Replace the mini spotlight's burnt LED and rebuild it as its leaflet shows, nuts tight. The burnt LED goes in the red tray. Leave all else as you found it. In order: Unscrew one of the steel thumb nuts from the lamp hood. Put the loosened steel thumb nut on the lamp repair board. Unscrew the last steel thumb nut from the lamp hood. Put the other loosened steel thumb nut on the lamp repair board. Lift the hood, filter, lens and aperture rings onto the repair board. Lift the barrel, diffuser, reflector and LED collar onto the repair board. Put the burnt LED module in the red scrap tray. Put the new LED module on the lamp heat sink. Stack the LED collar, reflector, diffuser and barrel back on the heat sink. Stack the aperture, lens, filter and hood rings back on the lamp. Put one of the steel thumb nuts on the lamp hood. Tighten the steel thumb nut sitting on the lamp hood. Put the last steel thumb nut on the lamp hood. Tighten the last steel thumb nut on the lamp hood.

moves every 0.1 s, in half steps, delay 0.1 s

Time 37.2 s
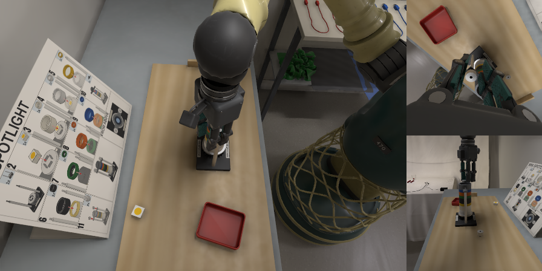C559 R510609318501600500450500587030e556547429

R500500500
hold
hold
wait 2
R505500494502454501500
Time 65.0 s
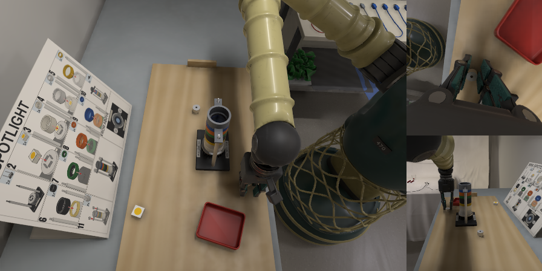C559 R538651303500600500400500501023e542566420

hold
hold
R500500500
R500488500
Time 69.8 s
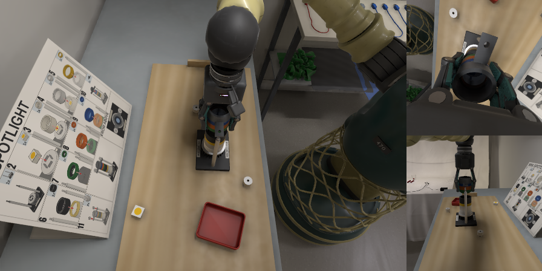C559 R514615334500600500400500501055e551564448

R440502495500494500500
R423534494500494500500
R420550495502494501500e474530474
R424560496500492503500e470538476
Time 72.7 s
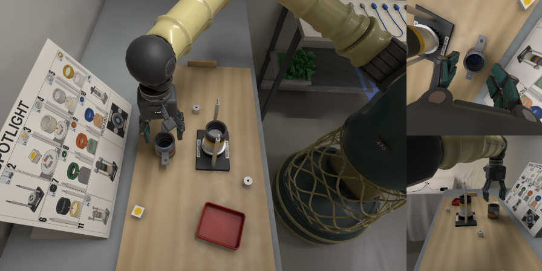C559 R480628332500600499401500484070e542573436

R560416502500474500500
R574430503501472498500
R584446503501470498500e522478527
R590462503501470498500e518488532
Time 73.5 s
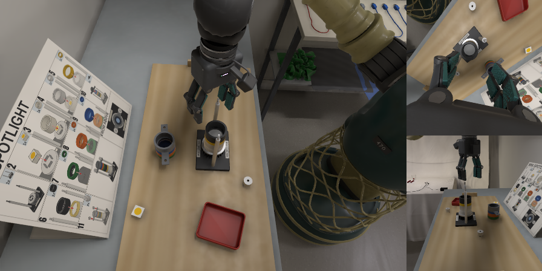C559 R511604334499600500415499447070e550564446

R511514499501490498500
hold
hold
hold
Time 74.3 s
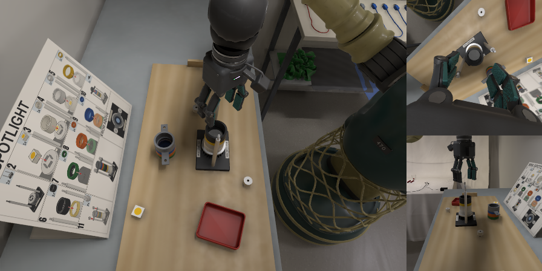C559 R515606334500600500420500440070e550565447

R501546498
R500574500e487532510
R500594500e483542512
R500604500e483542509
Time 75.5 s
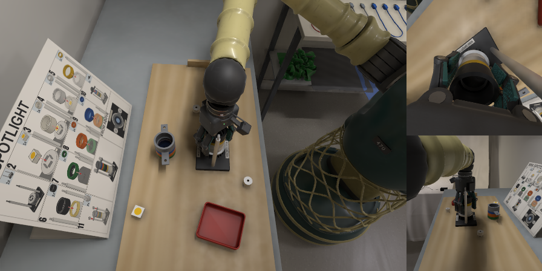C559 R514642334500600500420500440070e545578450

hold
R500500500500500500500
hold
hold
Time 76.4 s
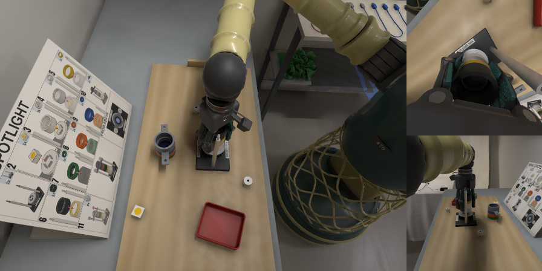C559 R514637334500600500420500440055e545576450

R501388498e516458493
R502388501e517458491
R503390505502496501500e519462492
R507394516500490500500e522466502
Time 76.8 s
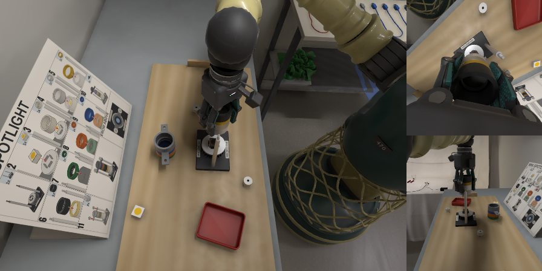C559 R514614334500600500420500440055e549568449

R519418543500488500500e523482532
R529450572500486500500
R534496589500482500500
R534534589501478498500
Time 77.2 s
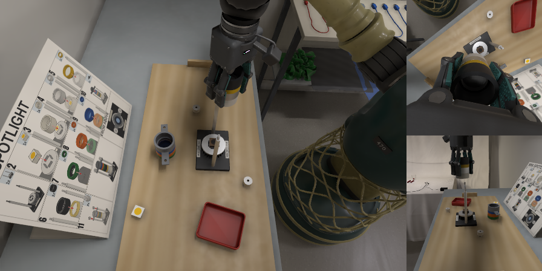C559 R518597343500600499426499433055e554564455

R532562579503478500500e519556582
R528578571503478500500e517564575
R524590560501476498500e516564567
R520594549501476498500e513560557
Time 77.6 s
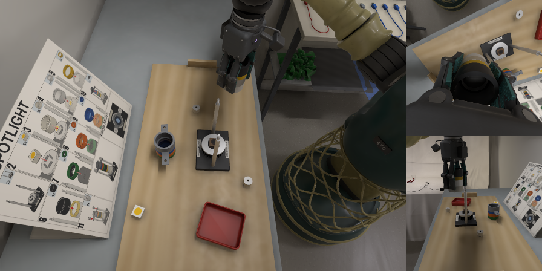C559 R525608361499600500438499421055e559576474

R517600537501478498500e511558547
R513602528500480500500
R509602520500482500500
R506598512500484500500
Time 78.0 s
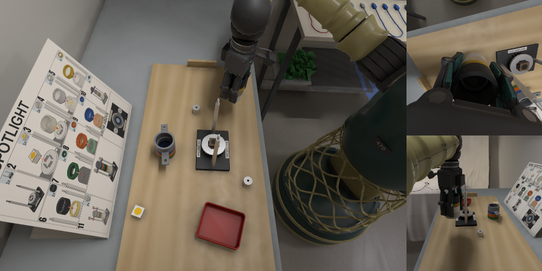C559 R529631370500600500453500412055e561589484

R503580505500488500500
R503558502500492500500e497528507
R503536500
R501522498
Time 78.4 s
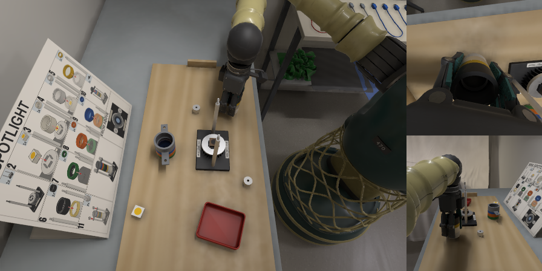C559 R529649372500600500462500408055e561596487

hold
hold
R500500500
hold
R500502500500500500514
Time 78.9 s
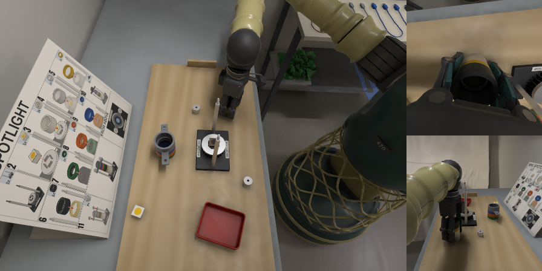C559 R529652372500600500462500408055e561597488

hold
hold
R501498498
R501496498
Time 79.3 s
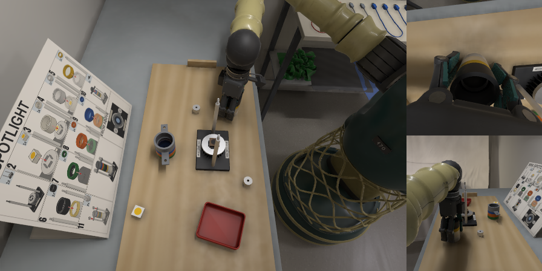C559 R529652372501600500462500408070e561597488

R501480498
R500458500
R501432498
R501410498
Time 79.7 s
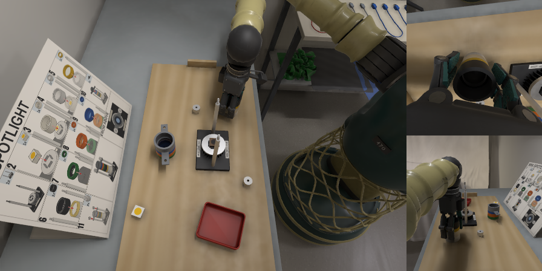C559 R529648372500600500462500408070e562595488

R501400498500498500500e503470493
R500398497500496500500e500470487
R497402488500492500500e496462476
R492404475500488500468e491456467
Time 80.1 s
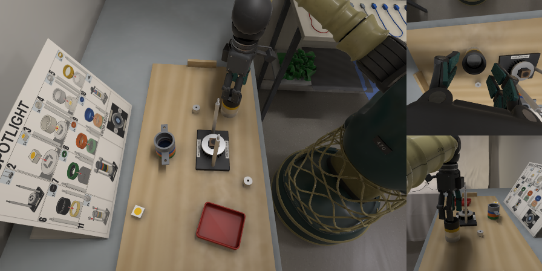C559 R529627372500600500463500407070e563589486

R484410459502486501500e483450451
R479422443502484501500e476448437
R473440428501482498500e469452427
R469458417500482500500e465458418
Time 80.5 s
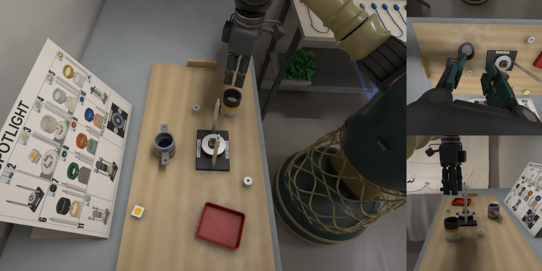C559 R526607363500600500473500404037e559578476

R466480408500482500500e463468414
R464496407500482500500e463478414
R468512418499482502500
R475520432499484502500
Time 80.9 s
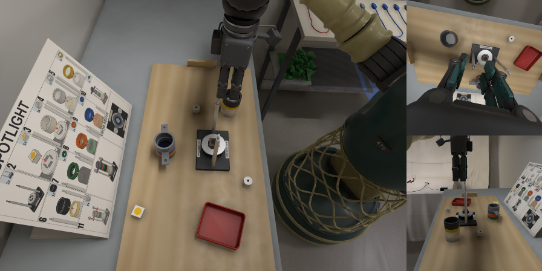C559 R519601345501600500487500401038e551570457

R484524456499486502500
R489524476499490502500
R498516490499494502500
R500506497
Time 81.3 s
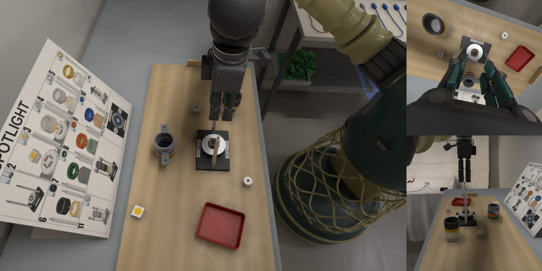C559 R515606334501600500497500400038e547570447

hold
hold
hold
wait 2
R502520501
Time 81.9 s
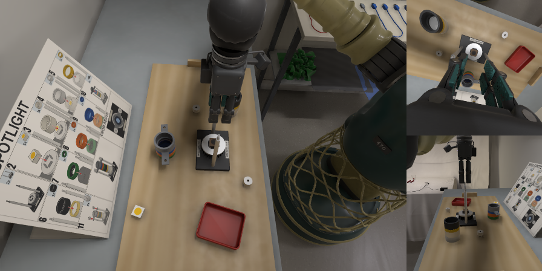C559 R514607334500600500498500400038e547570447

R502546501e492522507
R500574500e487536510
R498594499e487538510
R500602500e487538510
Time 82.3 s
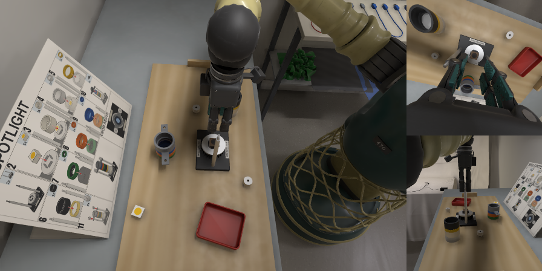C559 R515619334500600500498500400038e546575449

R502598501e488538511
R500578500e489532507
R501556498e492524504
R501536498
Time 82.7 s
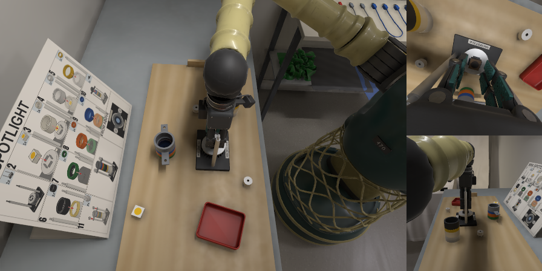C559 R514638334500600500498500400038e543583451

R503522500
R500508500
hold
R500498500500500500476
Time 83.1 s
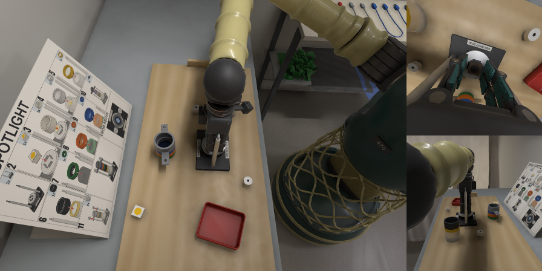C559 R514643334500600500498500400038e542585451

hold
hold
hold
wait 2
R501478498
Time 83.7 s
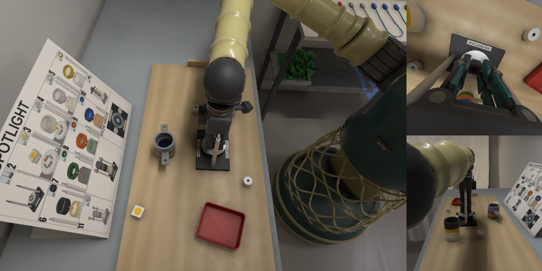C559 R514643334500600500498500400025e542585451

R501454498
R503424500e508476496
R503404500e511468493
R500394500e514458488
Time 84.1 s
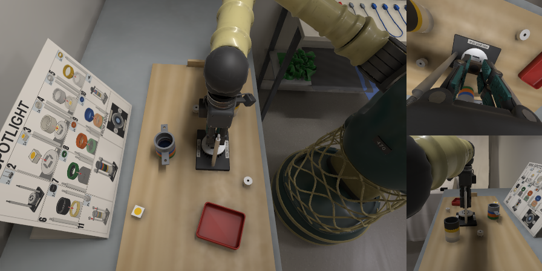C559 R515633334500600500498500400025e544581451

R501392496502502501500e514456483
R503394480502504501500e509454469
R503406461500506500500e505452453
R504436431500508500500e497458431
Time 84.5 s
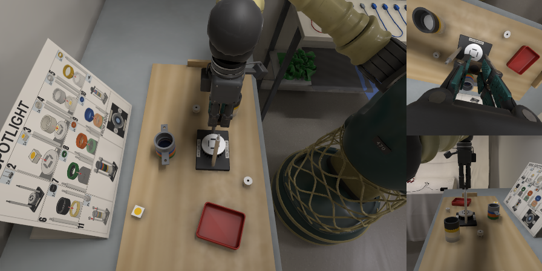C559 R515610332500600500497500400025e546572447

R507468408500508500500e489468412
R508504397502508501500e486480409
R508530397500510500500e485492413
R508548404500510500500e484502418
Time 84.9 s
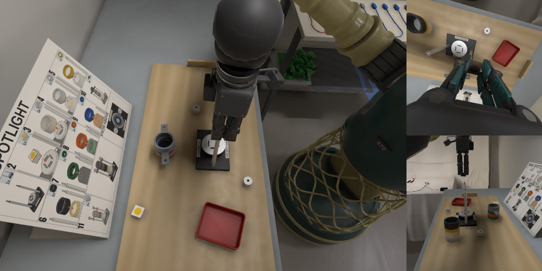C559 R516601314500600501491501400025e545564429

R506560410499512502500e483510425
R506570415497512500500e484518433
R507576424497510500500e484522436
R504584431499510502500e483528441
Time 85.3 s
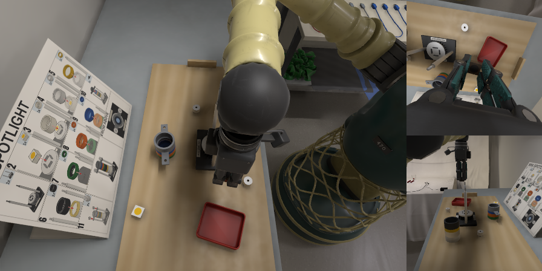C559 R518614294501600501482501402025e541566411

R505590440499510502500e484530449
R503590454497510500500e484532462
R502584468497508500500e486532473
R503566484500508500500e490526487
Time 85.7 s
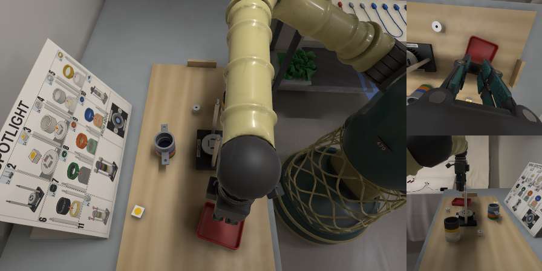C559 R518632281500600501475501403025e538572399

R502546494500506500500e492520494
R501522498
hold
R500500500
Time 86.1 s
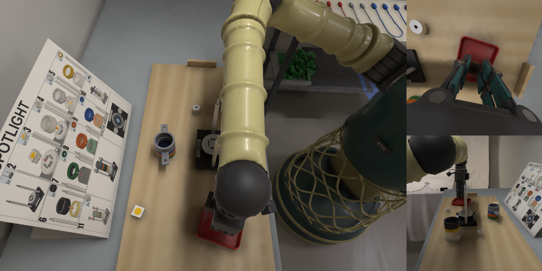C559 R519643279500600500471500404025e536576397

hold
hold
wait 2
R501514498
R500528497
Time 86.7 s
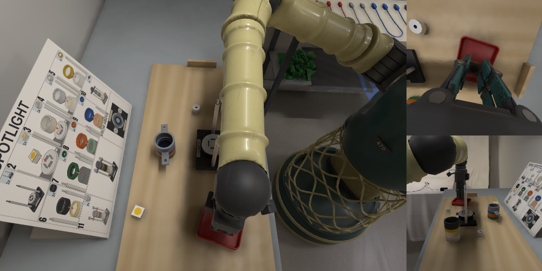C559 R519643279500600500471500404025e536576397

R500534497
R500532500
R502524501
R500516500
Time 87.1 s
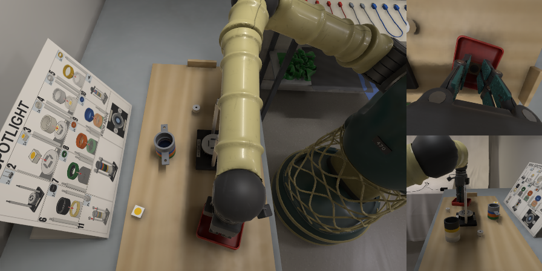C559 R519650278500600500471500404025e535578397

Re496510502
hold
hold
hold
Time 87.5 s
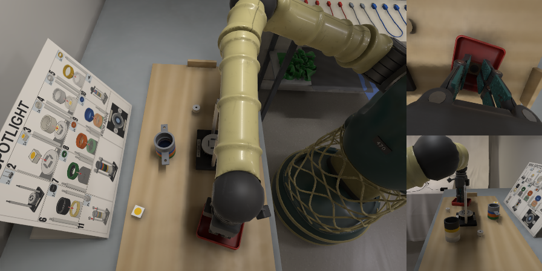C559 R519652278500600500471500404025e535580397

R501500498500500500510
R500500500500500500509
hold
hold
R501488498
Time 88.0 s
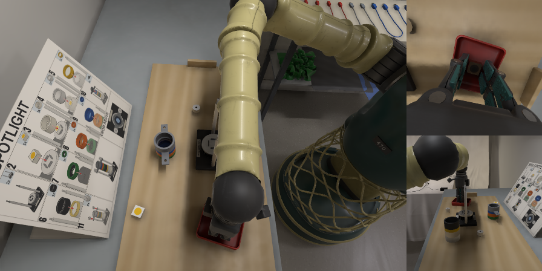C559 R518652278500600500471500404034e535580397

R501468498
R489448501
R465438505e506484502
R437446508500500500504e503494500
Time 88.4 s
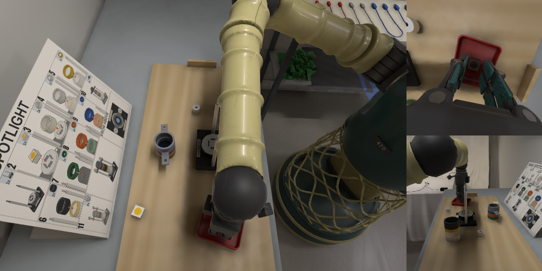C559 R518645278500600500471500404034e536577397

R410466513e499504494
R396484514e494516488
R392496513e493522484
R392506513e493524479
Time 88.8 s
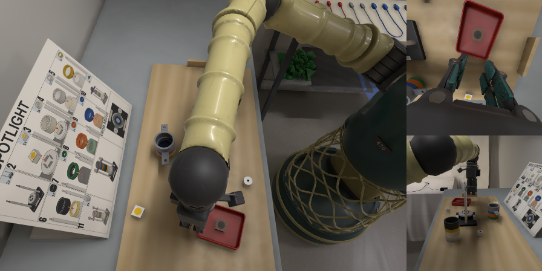C559 R500637281501600500471500404038e536578396

R393512515500502503500e493526474
R399518514e493530471
R409524512
R431526509
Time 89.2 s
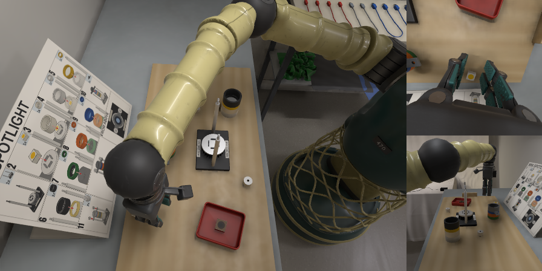C559 R476639284501600500471500404038e534584389

R458524505
R479518504500502503500
R492508501
hold
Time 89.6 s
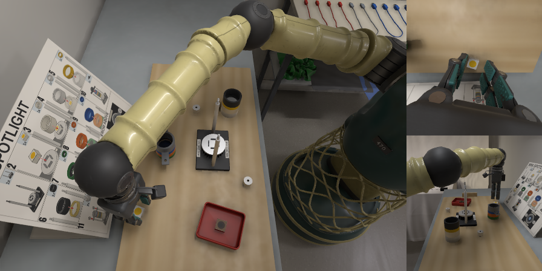C559 R466644285501600500470500405038e533588385

hold
hold
hold
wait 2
R500512503
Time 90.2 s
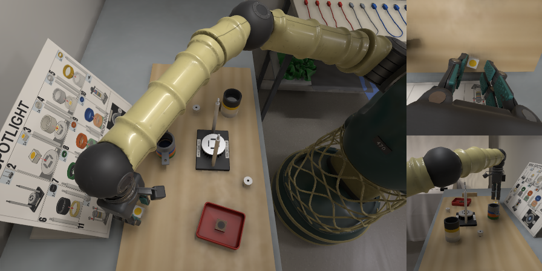C559 R465644285500600500470500405038e533588385

R501526506500502500500
R501534506
R502530501e494520508
R500522500e495518503
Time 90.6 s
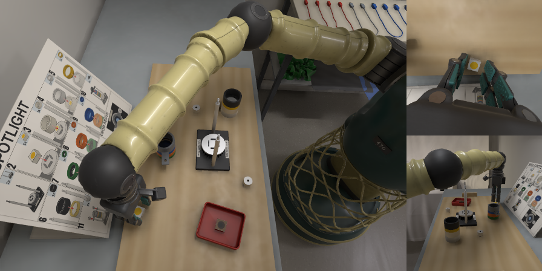C559 R465649286500600500469500405038e532590386

R500516500
hold
hold
R501500498500500500476
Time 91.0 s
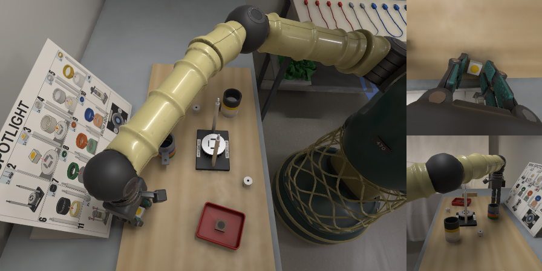C559 R465653286500600500469500405038e532592387

R501500498
hold
hold
hold
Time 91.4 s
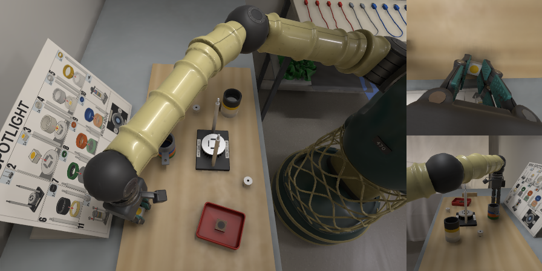C559 R465653286500600500469500405025e532592387

hold
R502478501
R506454505500498500500
R522430520500496500500
R540420537500494500500e509456556
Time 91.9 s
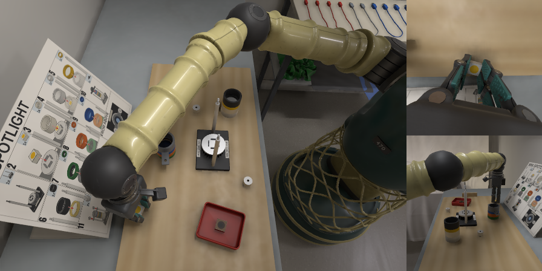C559 R466648287500600500469500405025e532589387

R550418550500492500500e509456572
R556424555500492497500e513458577
R562430557500490497500e514462578
R562432560501488498500e517466578
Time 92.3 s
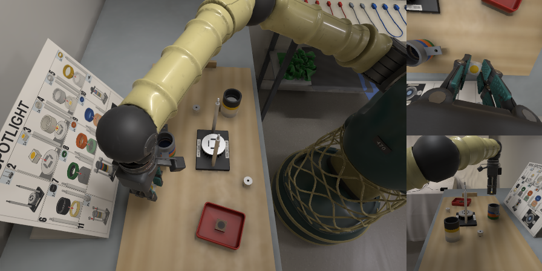C559 R476631297499600499475499403025e535579402

R565434562501488498500e518468576
R565438562501488498500e522470579
R567442564501488498500e523474577
R568444565502488497500e524480576
